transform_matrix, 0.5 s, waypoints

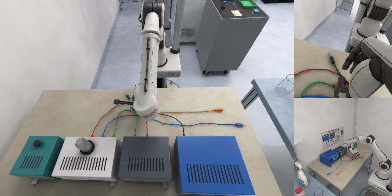R 520 -139 905, -10 -37 -92, -99 11 6, 9, tips 24 45 155, 25 89 156, 9 62 105, -14 57 94, -31 56 85. Base. Camera 955 -2 1564, -58 -7 -81, -3 100 -6
matrix: -0.078 -0.992 -0.101 0.520 -0.923 0.110 -0.368 -0.139 0.376 0.064 -0.924 0.905; gripper: 0.009; thumb: 0.024 0.045 0.155; index: 0.025 0.089 0.156; middle: 0.009 0.062 0.105; ring: -0.014 0.057 0.094; little: -0.031 0.056 0.085
base: 0.000 0.000 0.000

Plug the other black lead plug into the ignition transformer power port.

matrix: -0.556 -0.797 -0.237 0.460 -0.738 0.604 -0.300 -0.186 0.382 0.008 -0.924 0.882; index: 0.025 0.089 0.157; little: -0.030 0.056 0.085
